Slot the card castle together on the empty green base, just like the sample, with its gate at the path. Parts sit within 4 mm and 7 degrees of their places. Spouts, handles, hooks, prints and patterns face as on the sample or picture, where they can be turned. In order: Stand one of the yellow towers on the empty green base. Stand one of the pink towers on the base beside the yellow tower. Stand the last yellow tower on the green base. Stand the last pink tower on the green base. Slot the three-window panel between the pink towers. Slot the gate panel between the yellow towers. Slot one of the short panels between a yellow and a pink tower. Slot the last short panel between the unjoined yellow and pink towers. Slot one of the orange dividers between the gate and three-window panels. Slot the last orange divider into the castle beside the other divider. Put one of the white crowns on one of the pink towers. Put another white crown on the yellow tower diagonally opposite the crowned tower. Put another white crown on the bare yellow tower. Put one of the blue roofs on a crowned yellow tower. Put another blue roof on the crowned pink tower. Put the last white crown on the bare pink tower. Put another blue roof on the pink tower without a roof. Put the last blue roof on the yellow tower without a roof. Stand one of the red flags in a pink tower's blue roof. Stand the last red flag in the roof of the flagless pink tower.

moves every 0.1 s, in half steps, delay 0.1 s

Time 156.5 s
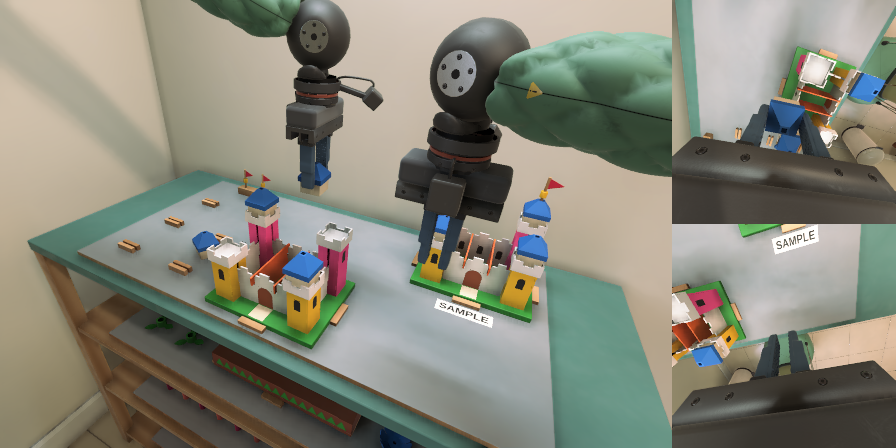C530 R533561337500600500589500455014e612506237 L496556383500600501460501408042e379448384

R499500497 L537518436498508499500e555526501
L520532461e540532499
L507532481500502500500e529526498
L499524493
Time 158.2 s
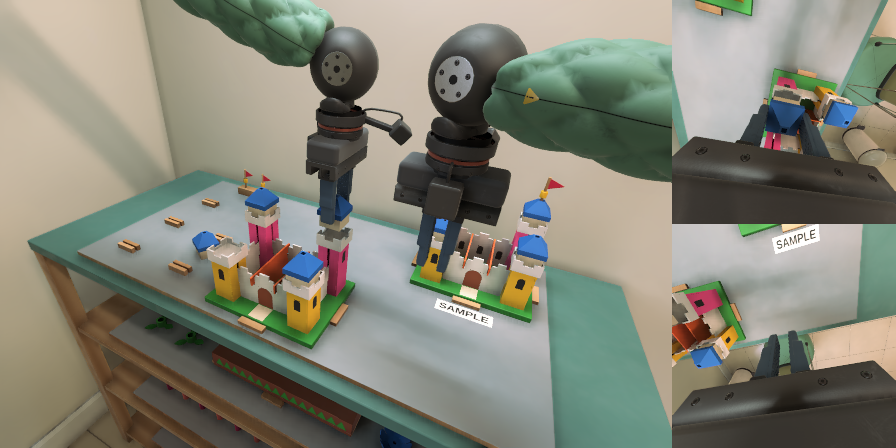C530 R533562337500600500589500455014e611506238 L503564371500600500456500410042e390453384

L499504497
L499512497
L497520496
L497522496
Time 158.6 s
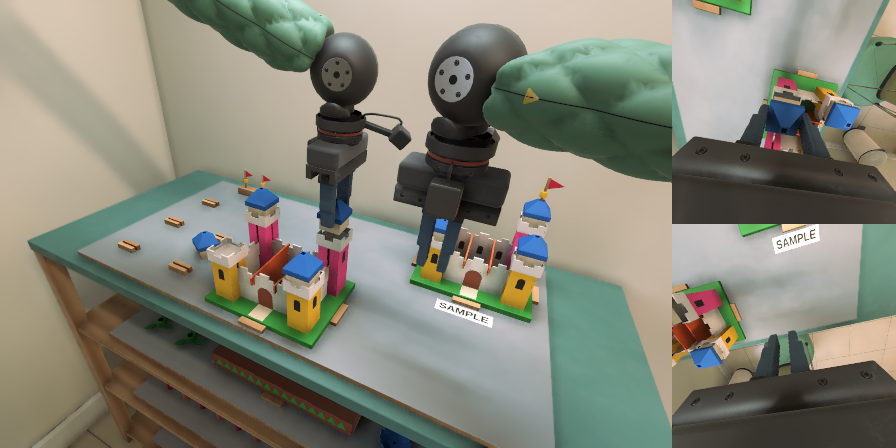C530 R533562337500600500589500455014e611506238 L503566371500600500456500410042e390454384

L499518497
L498514499
hold
L496504498498500499500
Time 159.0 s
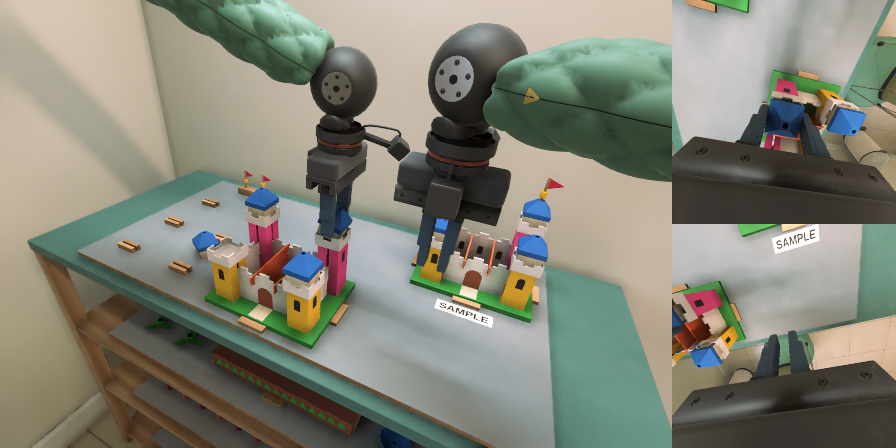C530 R533562337500600500589500455014e611506238 L503570370500600500456500410042e391457384

hold
R496496498
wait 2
L498488499
R498498499 L498476499
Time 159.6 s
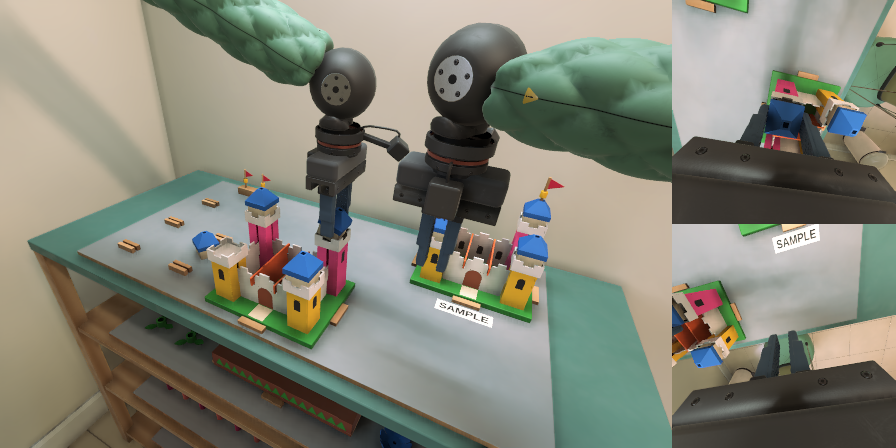C530 R533562337500600500589500455014e611506238 L503570370500600500456500410042e391457384

L499472497
L497478496
L499486497
hold
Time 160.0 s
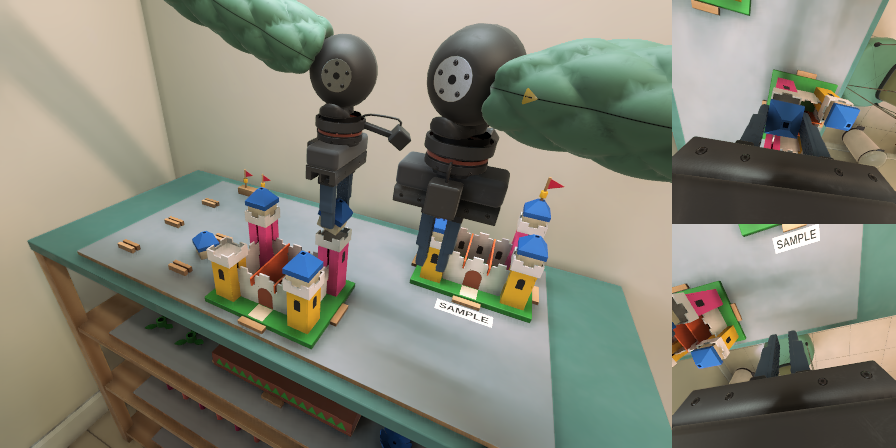C530 R533562337500600500589500455014e611506238 L503566370500600500456500410042e390455384

hold
L498498499
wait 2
L499498497499500497500
L499500497498500495500
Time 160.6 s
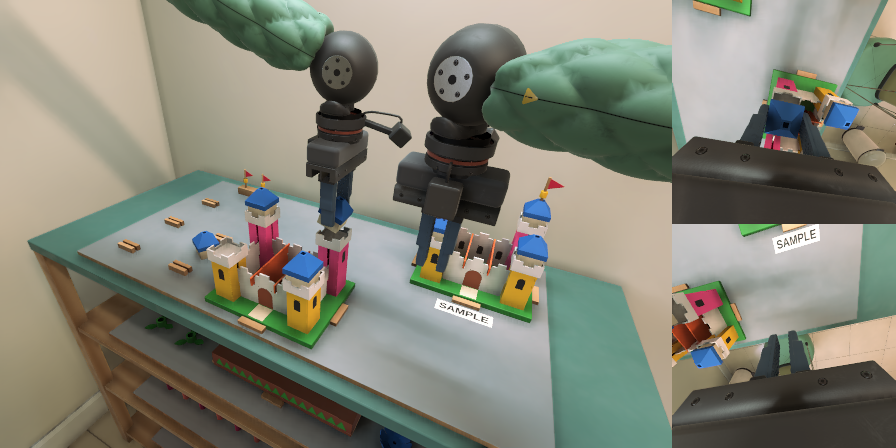C530 R533562337500600500589500455014e611506238 L503565371500600499456499410042e390455384

L500502496496500489500
L502502496493500486500e484516497
L502502496495500487500
L502500496496500489500
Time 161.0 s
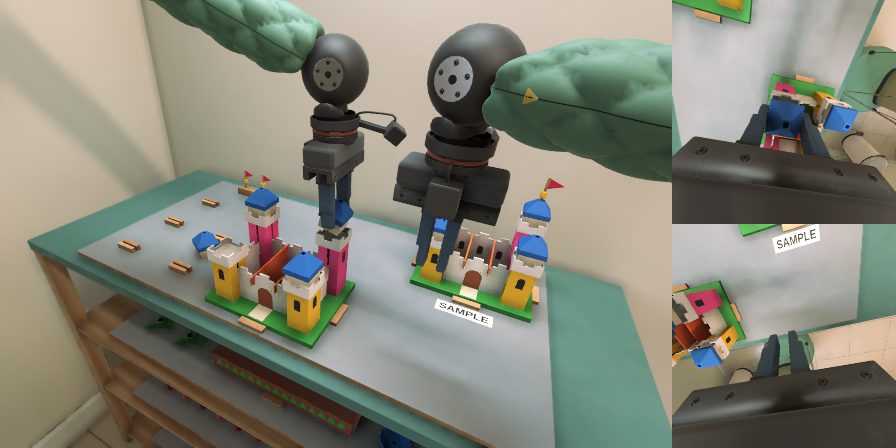C530 R533562337500600500589500455014e611506238 L503566370506600497456500410042e386457383

L502500496
hold
L499498497
hold
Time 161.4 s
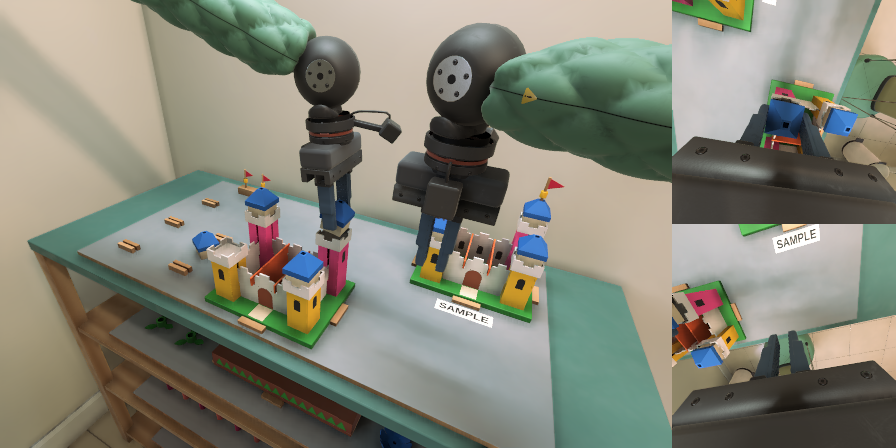C530 R533562337500600500589500455014e611506238 L504567370512599494456500410042e383458383

hold
L499500497
L499502497
L499506497
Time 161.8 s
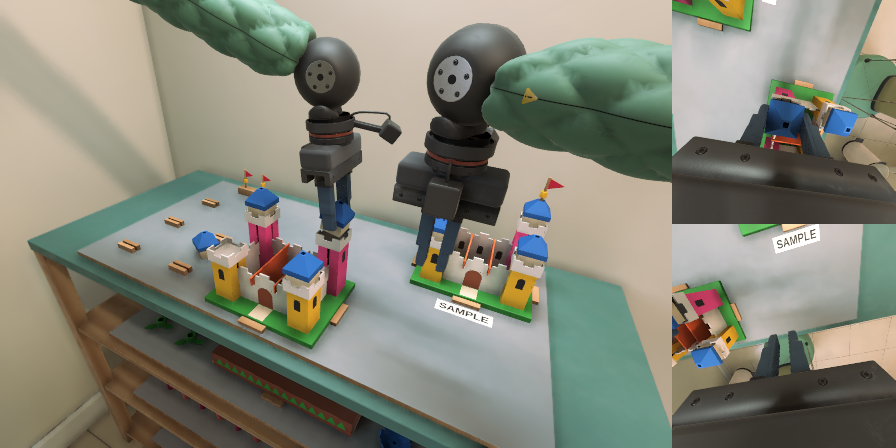C530 R533562337500600500589500455014e611506238 L504567370512599494456500410042e383458383

L499510497
L499514497
L498512499
L498506499
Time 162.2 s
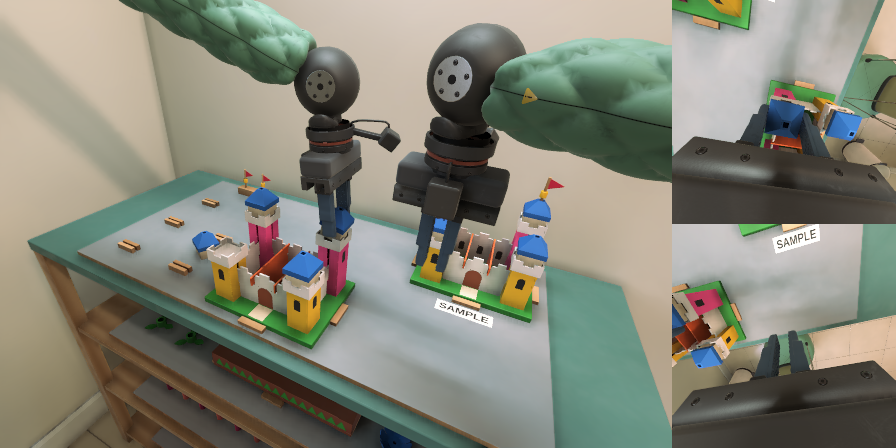C530 R533562337500600500589500455014e611506238 L504570370511599494456500410042e384460383

hold
hold
L499486497
L498474499
L498470499
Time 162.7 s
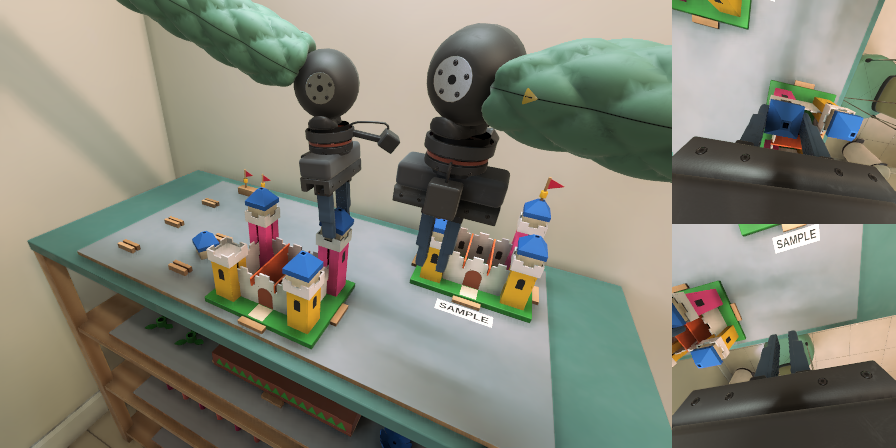C530 R533562337500600500589500455014e611506238 L504570370512599494456500410042e384460383

L497476496
L497486496e508494502
L499494497
hold
